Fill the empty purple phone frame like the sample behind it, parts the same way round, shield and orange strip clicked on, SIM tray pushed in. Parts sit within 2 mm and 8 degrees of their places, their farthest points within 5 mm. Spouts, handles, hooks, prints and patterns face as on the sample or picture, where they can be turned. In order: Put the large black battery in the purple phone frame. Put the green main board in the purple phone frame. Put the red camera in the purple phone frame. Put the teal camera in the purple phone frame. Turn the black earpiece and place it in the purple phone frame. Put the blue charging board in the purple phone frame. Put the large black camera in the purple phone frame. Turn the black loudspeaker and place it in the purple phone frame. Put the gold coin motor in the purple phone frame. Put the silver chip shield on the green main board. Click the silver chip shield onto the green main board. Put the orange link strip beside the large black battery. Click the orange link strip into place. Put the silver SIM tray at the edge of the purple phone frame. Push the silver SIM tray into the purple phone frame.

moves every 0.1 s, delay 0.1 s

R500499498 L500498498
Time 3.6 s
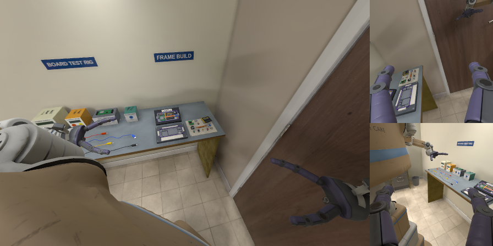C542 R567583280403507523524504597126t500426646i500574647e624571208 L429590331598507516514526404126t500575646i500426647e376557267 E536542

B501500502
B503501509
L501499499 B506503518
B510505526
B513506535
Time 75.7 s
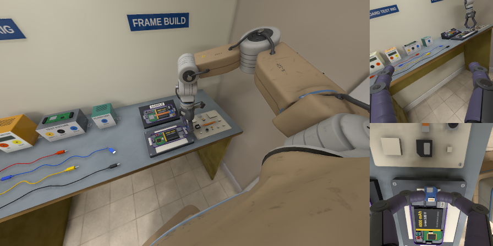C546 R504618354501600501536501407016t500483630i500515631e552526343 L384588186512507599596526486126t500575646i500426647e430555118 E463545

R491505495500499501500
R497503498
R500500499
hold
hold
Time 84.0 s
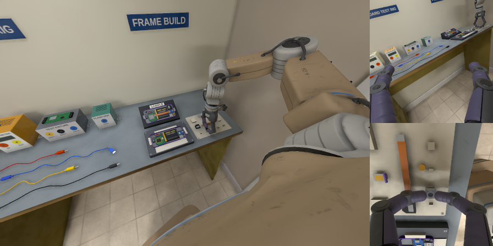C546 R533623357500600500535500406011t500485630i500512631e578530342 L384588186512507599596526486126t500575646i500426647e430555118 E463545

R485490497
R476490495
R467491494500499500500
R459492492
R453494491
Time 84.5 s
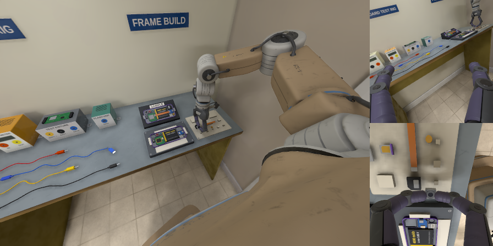C546 R519618355500600500535500407011t500485630i500512631e569528343 L384588186512507599596526486126t500575646i500426647e430555118 E463545

R451495491e451494499
R452496491500499500500
R453497491
R452499490
R452500491500499501500
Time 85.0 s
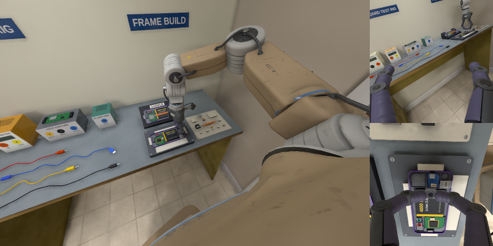C546 R492617350501600500536500407011t500485630i500512631e543526342 L384588186512507599596526486126t500575646i500426647e430555118 E463545

R454501492
R457502492
R463503492
R471503494501499501500
R482504497
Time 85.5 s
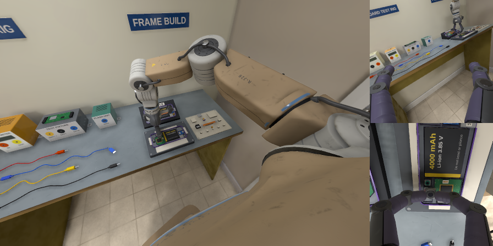C546 R469618346501600500537500407011t500485630i500512631e519529332 L384588186512507599596526486126t500575646i500426647e431555118 E463545

R491504499
R496502499
hold
hold
hold
hold
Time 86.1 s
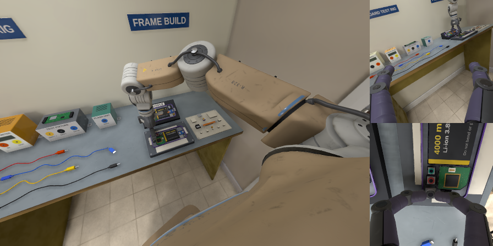C546 R464620345500600501538501407011t500485630i500512631e513532328 L385588186512507599596526486126t500575646i500426647e431555118 E463545

hold
R503499500
hold
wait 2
R501500499
R501501499
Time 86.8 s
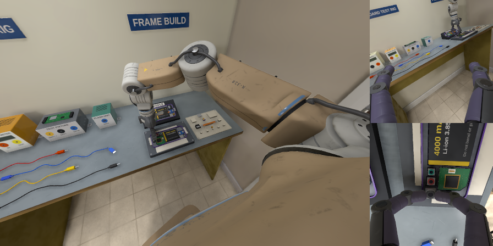C546 R464620345500600501538501407011t500485630i500512631e513532329 L385588186512507599596526486126t500575646i500426647e431555118 E463545

R501503499
R501504499
R501503499
R502501500t500503499i500494496
hold
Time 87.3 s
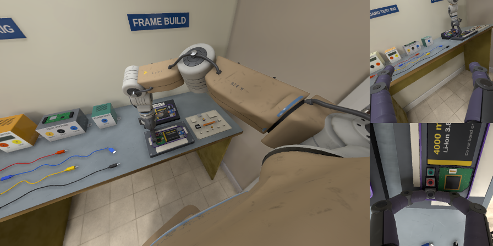C546 R464622345500600501538501407011t500485630i500512631e513533328 L385588186512507599596526486126t500575646i500426647e431555118 E463545

hold
hold
Rt500502499i500497499
Rt500500499i500500501
Rt500498500i500502500
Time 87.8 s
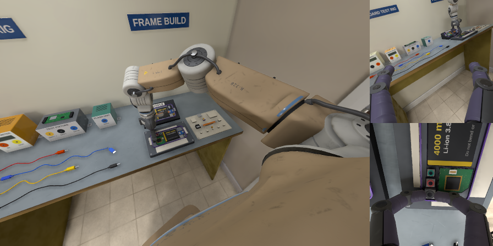C546 R464622345500600501538501407011t500484631i500512631e513533329 L385588186512507599596526486126t500575646i500426647e431555118 E463545

Rt500495500i500505500
Rt500496500i500507500
Rt500498500i500505500
hold
Rt500501500
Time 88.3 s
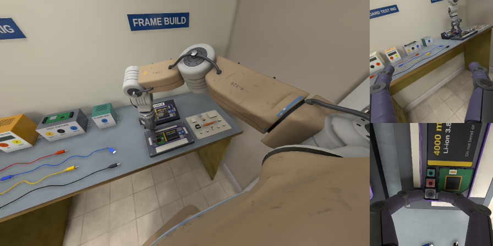C546 R464622345500600501538501407022t500480631i500518631e513533329 L385588186512507599596526486126t500575646i500426647e431555118 E463545

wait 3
R501496499
R502493500500499500500t500496500i500504500
R503493500500495500500
R505494501500492500500
R510494502500487500500
